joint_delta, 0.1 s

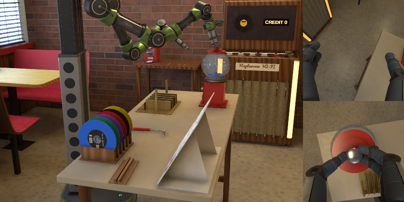R joints -23 55 69 18 -84 129, 761 65 389, 31 -12 -94, -33 -94 2, 18, tips 0 -18 144, 12 17 146, -12 17 145. L joints 44 21 104 62 -103 64, 599 503 311, 73 10 -67, 14 -99 0, 126, tips 0 74 145, 12 -72 147, -12 -72 147. Torso joints 688. Base. Camera 419 -2177 690, -3 96 -28, 100 2 -2

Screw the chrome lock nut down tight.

R447530439222562838485t500522490i500482493m500485494 L500499502500500501500t500500500i500500500m500500500 B500500500
